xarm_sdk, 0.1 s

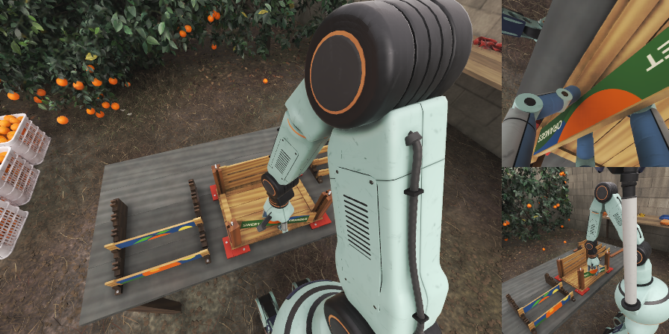R 275 7 50, -7 -7 -100, 100 3 -8, 14, tips 0 -15 147, 13 8 147, -12 7 147. Base. Head -18 52. Camera 44 186 721, 59 -20 -79, -32 -95 0
arm.set_servo_cartesian([274.6, 7.5, 50.4, -175.7, 3.7, 92.0])
arm.set_gripper_position(81)
arm.move_thumb(0.0, -14.9, 146.8)
arm.move_index(13.3, 7.7, 147.1)
arm.move_middle(-12.3, 7.1, 146.8)
base.move(0.0, 0.0, 0.0)
head.move(-18.5, 51.9)

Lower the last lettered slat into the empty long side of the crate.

arm.set_servo_cartesian([275.2, 9.6, 45.4, -176.0, 2.7, 88.5])
arm.set_gripper_position(79)
arm.move_thumb(0.0, -14.5, 146.7)
arm.move_index(12.7, 7.0, 146.8)
arm.move_middle(-12.3, 7.2, 146.8)
base.move(0.0, -0.1, 0.0)
head.move(-18.4, 51.9)
